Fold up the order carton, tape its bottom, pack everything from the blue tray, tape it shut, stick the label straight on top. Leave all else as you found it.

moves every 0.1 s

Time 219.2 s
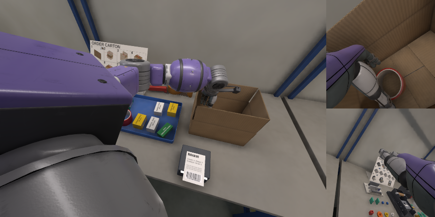C547 R644566230533587537557450565030t555604574i526644597m504653602r482647595e578518134 L556618360493596474474473407096t515510624i521397625m504396625r487396622e478558341 E551548

L500447500e498478508
L500446500e500479507
L498448500e499480506
L494449500500499501500e497480505
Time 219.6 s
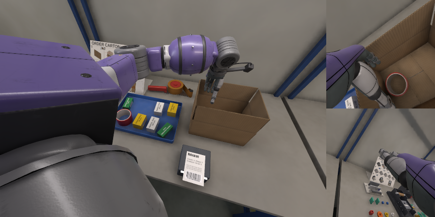C547 R644566230533587537557450565030t555604574i526644597m504653602r482647595e578518134 L555595360493596474474473407096t515510624i521397625m504396625r487395622e477549344 E551548

L484454501501498501500e489481505
L471460501501496500500
L458468501502493500500
L450476501502492501500
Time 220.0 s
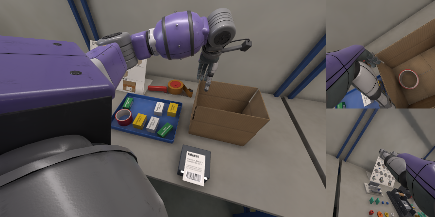C547 R645566230533587537557450565030t555604574i526644597m504653602r482647595e578518134 L541579361495597476482476405096t515510624i521397625m504396625r487395622e467542346 E551548

L444485501503491501500
L442494501503491501500
L440500501503491500500
L440504502502491500500
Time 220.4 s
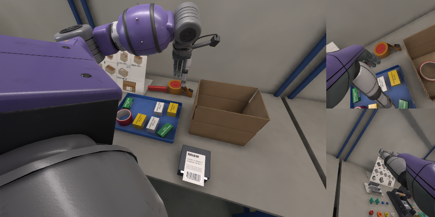C547 R645566230533587538557450565030t555604574i526644597m504653602r482647595e578518134 L516577361498598481495480402096t515510624i521397625m504396625r487395622e444536343 E551548

L441509502502491501500
L443514503503490501500
L444518504503490501500
L444521505503491500500
